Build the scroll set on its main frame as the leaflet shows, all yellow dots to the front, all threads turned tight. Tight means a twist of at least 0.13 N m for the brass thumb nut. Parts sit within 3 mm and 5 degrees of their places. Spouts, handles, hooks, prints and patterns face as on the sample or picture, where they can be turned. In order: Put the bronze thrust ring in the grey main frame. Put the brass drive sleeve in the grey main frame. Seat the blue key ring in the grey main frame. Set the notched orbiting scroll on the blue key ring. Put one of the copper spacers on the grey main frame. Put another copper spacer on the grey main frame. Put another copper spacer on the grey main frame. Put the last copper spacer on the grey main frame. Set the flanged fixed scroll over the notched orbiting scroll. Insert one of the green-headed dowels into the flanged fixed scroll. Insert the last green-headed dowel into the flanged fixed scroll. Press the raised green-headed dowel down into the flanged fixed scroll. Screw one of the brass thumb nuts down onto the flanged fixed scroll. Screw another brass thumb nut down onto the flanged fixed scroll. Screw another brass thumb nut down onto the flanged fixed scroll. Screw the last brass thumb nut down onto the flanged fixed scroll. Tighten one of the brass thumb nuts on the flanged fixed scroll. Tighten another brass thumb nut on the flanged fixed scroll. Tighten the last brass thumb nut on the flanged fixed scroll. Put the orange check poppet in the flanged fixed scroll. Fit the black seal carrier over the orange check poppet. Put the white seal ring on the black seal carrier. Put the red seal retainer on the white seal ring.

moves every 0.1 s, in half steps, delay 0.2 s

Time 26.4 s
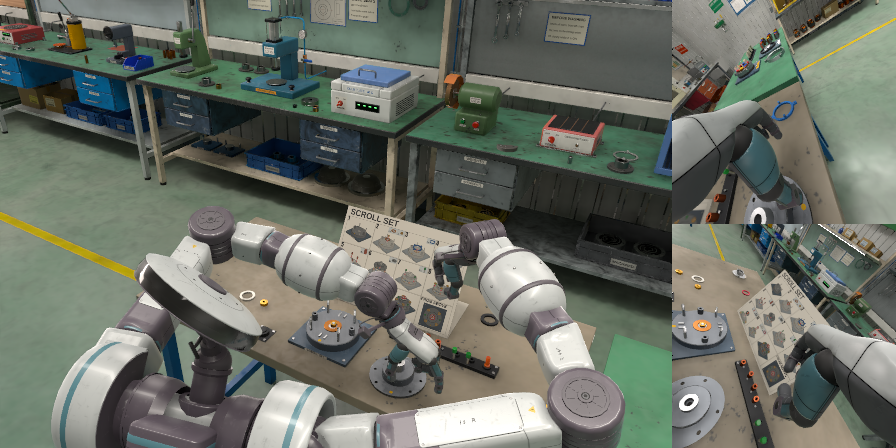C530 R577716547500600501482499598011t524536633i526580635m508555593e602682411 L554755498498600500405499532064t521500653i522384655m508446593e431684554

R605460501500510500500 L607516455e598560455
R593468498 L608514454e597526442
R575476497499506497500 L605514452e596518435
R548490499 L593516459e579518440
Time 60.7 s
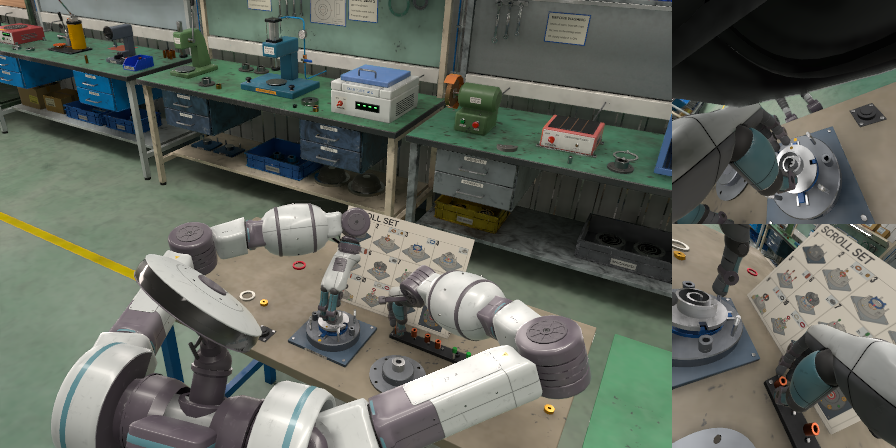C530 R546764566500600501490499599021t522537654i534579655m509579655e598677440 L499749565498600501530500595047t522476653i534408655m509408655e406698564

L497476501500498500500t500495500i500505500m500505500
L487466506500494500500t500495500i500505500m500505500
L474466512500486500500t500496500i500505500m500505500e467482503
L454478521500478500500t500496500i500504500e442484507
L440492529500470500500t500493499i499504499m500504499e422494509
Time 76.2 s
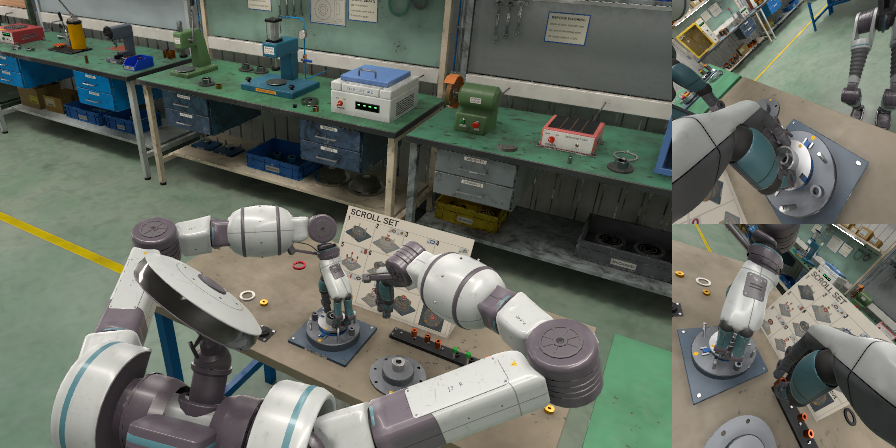C530 R534738552499600500491499600005t522544654i535570656m509570655e598670428 L498754565494600507446491584041t521473653i534413655m508410655e382695565

L500486500t500503500i500497500m500498500
L498480499i500498500m500500499
L500478500
L500482500t501500501m501501500
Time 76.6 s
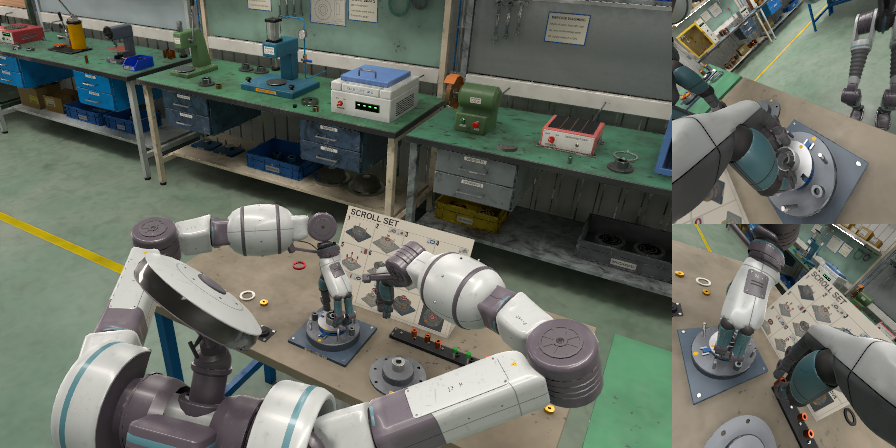C530 R535738552499600500491499600005t522544654i535570656m509570655e598670428 L498751565494600507446491584048t521476653i534409655m508407655e382694565

L500490500
L500496500
hold
hold
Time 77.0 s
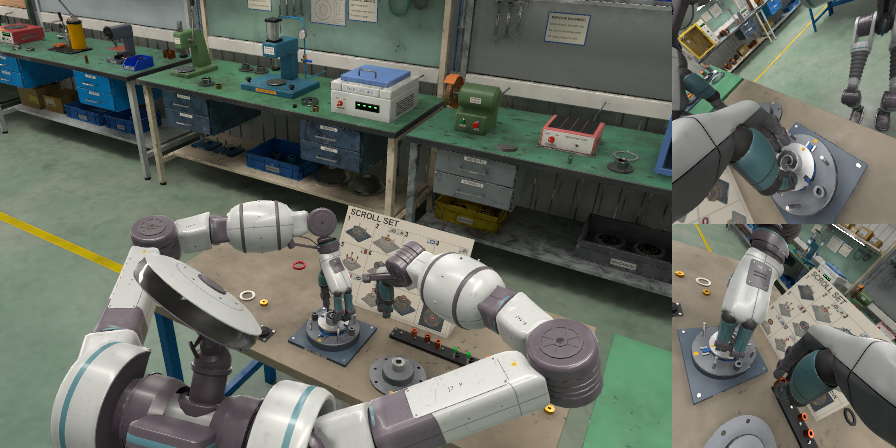C530 R534738552499600500491499600005t522544654i535570656m509570655e598670428 L498749565494600507446491584047t521476654i534409655m509408655e382693565

L500488500t500496500i499504500m500504500
Rt500507498 L496476502t500494500i499506500m500506500e497484498
R495496504 L481466507501494498500e477476495
R487494511 L462468516501486498500t500495500i500505500m500506500e452478494
R470494526 L436480529499476497500t500498499i500502499m500502499e420492493
R452498541 L415496539498470496500t500494499i500503499m500503499e399502489
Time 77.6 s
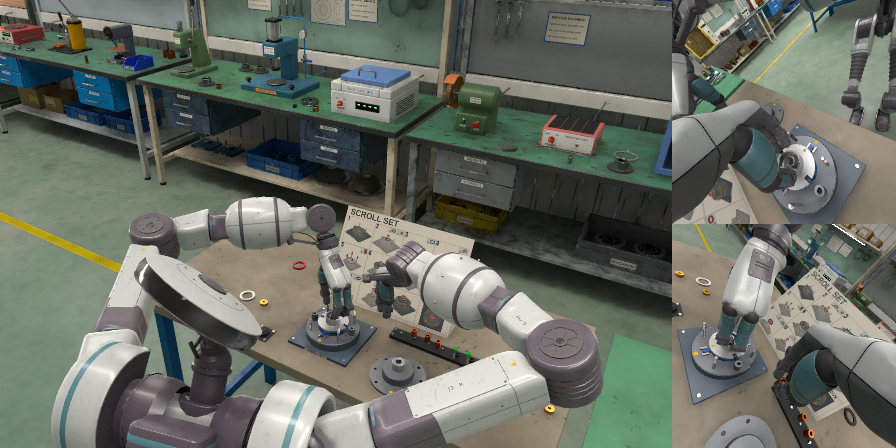C530 R534737553499600501491499600005t522544654i535570656m509570655e597669430 L496744565494600507444490582036t522470654i533414655m509413655e377690564

R435506556501498498500 L401508547499466494500t499500500i501500500m500501500e381508483
R427518561 L397514549499464494500t500498500i500501500m500502500e378510477
R435524556 L398510548499462494500t500495499i500503500m500503499e380510471
R451530542t501508498 L399514546498462496500t500499500i500499500m499500500e389512467
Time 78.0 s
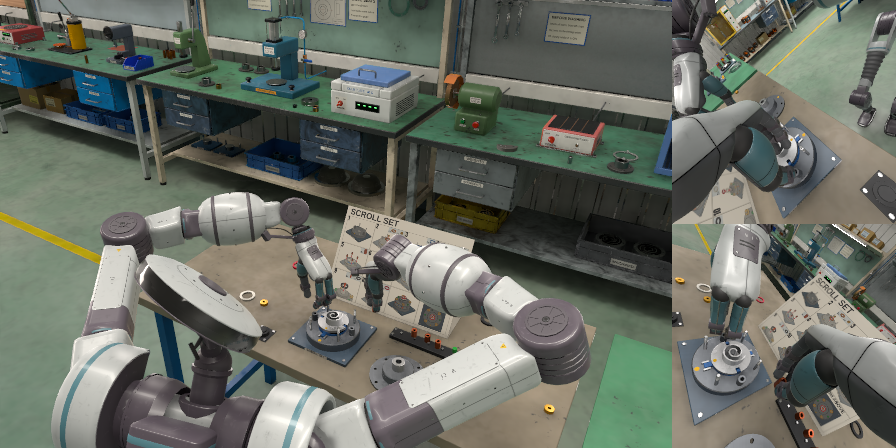C530 R526737560499600500490500600005t522544654i535570656m509570655e593664440 L482744572495600506429492570030t522466653i533417654m509416654e361690562

R470524526m499497498 L399518546499462497500t500502500i500499500m500499500e395516464
R485518512 L400524544499464497500m500498501e399516459
Rt501507498 L402526545499464497500e402520457
Rm500498499 L403530544498464496500e411522455
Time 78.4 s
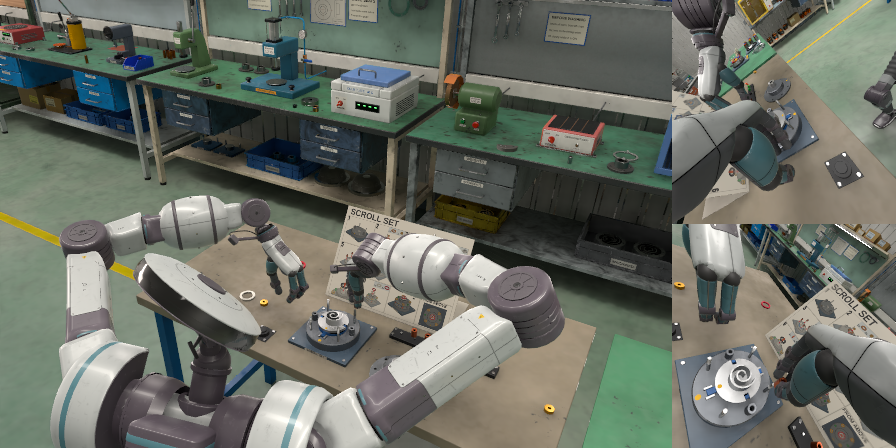C530 R515743569500600500490500599005t522544654i535570656m509570655e587660454 L461747581497600504413495549028t521465653i534417654m509417654e338693555

R500498500 L402534545498464496500e416522453
L403538544498464499500e423520453
L404534546498464499500e425518450
L406536543498466499500e433518452
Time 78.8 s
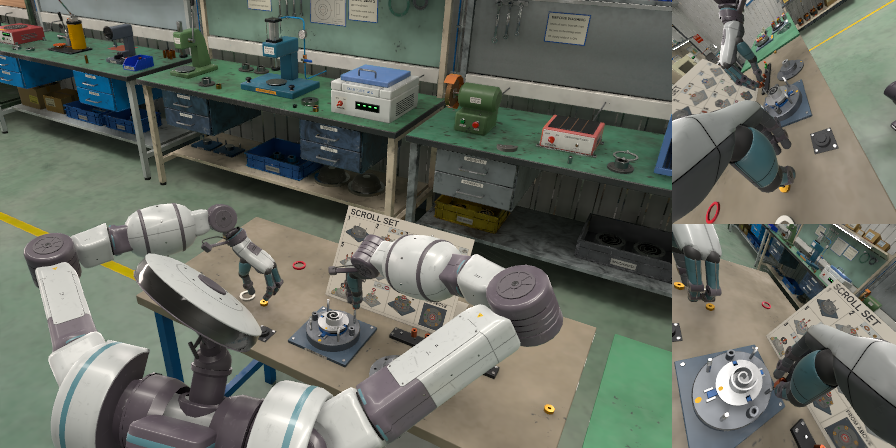C530 R514744569500600501490499599005t522545654i535570656m509569654e587660455 L438754591499600502403498522031t521468653i534417654m509416655e315698543

L416538538499470497500e444520457
L435534530499476497500
L458528519500484500500
L479518511500492500500
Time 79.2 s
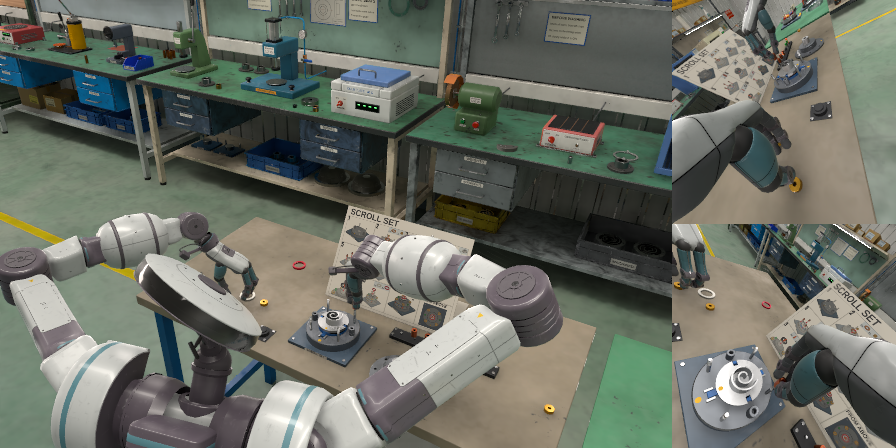C530 R514743569500600501490499599005t522545654i535570656m509569654e587660455 L420761599500600500400500500031t521468653i534417654m509416655e304702534

L493510503
hold
hold
hold
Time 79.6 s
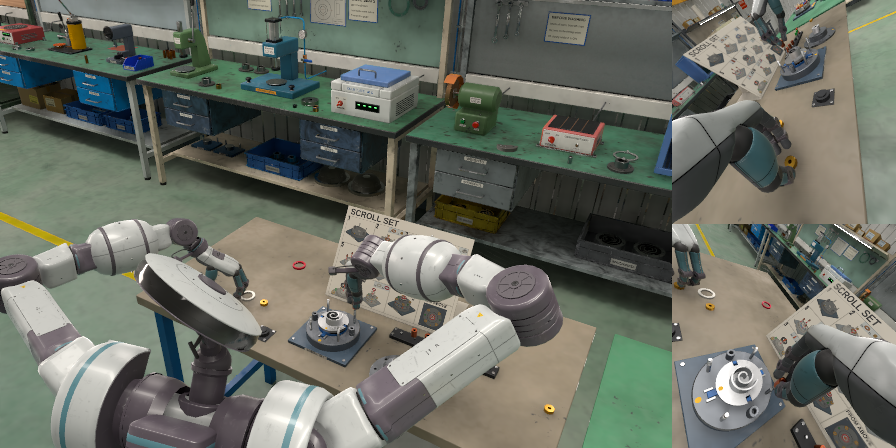C530 R514744570500600501490499599005t522545654i535570656m509569654e587660455 L416764601500600500400500494031t521468653i534417654m509416655e302703533

hold
R501502498501500503500
R501506498504500505500
R501510498506500506500
R501512498504500505500
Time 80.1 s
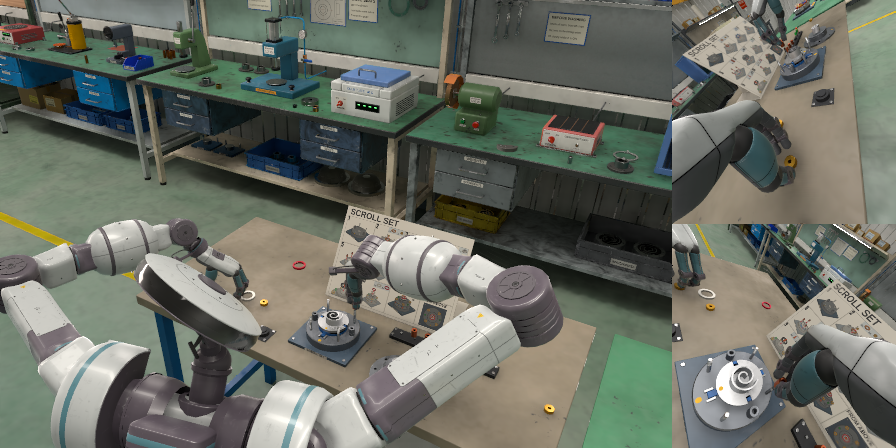C530 R514744569498600502490498599005t522545654i535570656m509569654e588661454 L416764601500600500400500494031t521468653i534417654m509416655e302703533

R500516500
R497522501
R497528501
R500532500
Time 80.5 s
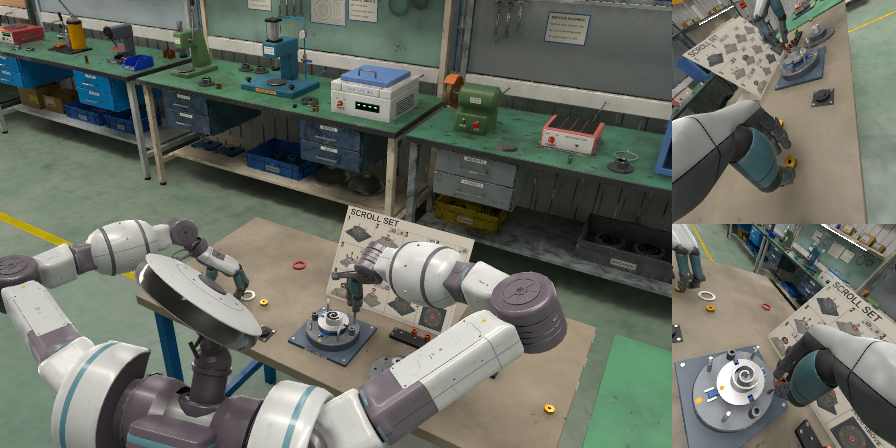C530 R514747569496600504490496599005t521545654i535570656m509569654e589663454 L416764601500600500400500494031t521468653i534417654m509416655e302703533

R501536498i498494498m500499500
R501536498
R500532500
R500522500
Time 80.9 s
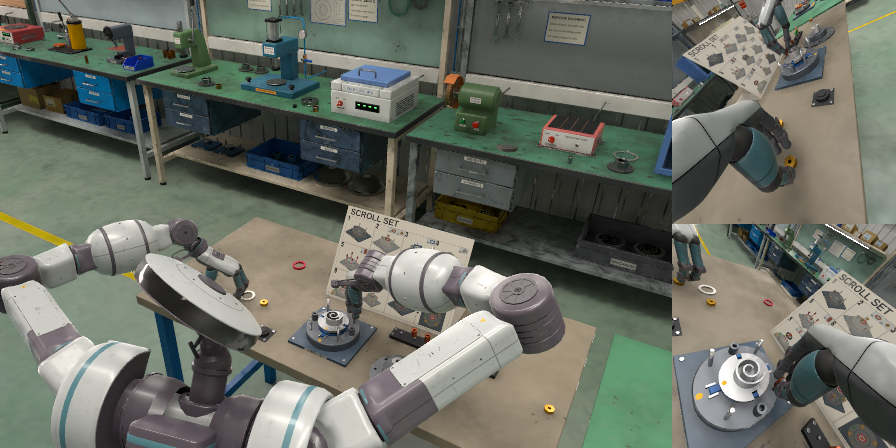C530 R514754569496600503490496599005t521545653i535570656m509570654e589665456 L416764601500600500400500494031t521468653i534417654m509416655e302703533

R500514500
R500508500
hold
hold
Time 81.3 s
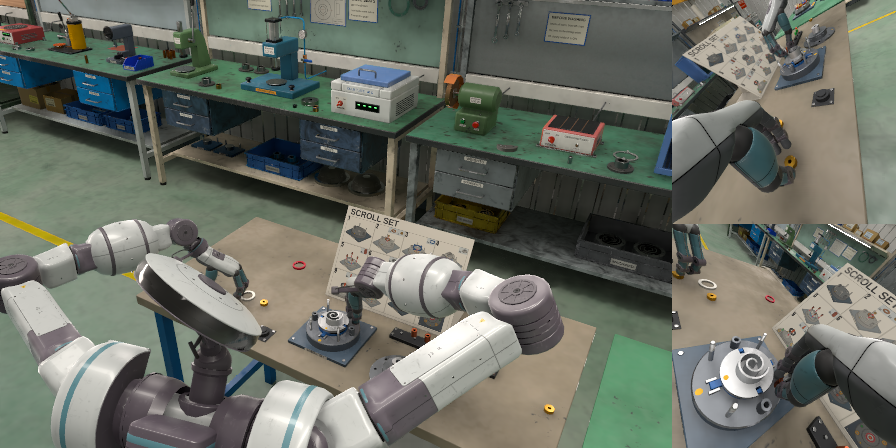C530 R514758569496600503490496599005t521545654i535570656m509570655e589667457 L416764601500600500400500494031t521468653i534417654m509416655e302703533

R500500500t501505499i499495499
R500498500t500502500i500498500m500499500
Rt500499500i500501500m500501500
hold
R500496500t500499500m500501500
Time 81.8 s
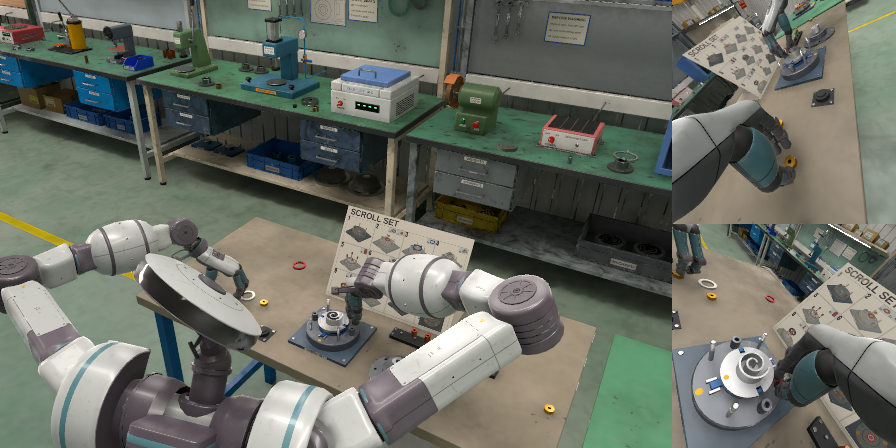C530 R514757569496600504490496599006t521544654i535570656m509570655e589667457 L416764601500600500400500494031t521468653i534417654m509416655e302703533

R500488500i500501500m500502500
R500472500t500497500i500503500m500504500e501496491
R503456499t500494500i500511500m500507500
R511448497500496500500t500494499i499508499m500507500
